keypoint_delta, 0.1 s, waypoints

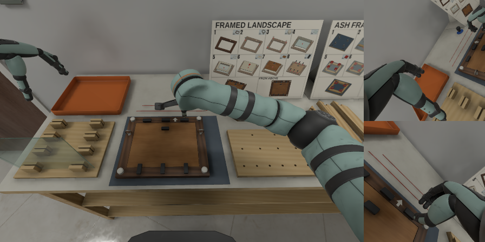R 8 404 371, 1 100 0, 1 0 100, 20, tips 12 23 104, 18 56 105, 3 56 105. L -315 225 298, 0 100 0, -30 0 -95, 81, tips 13 10 103, 18 -89 104, 3 -89 105. Base. Head 0 41. Camera 1327, 0 78 63, 100 0 0

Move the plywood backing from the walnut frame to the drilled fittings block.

R490505495500500505500500495t501504499i499497500m500498500 L500500500i500500500 B500501500 E502501
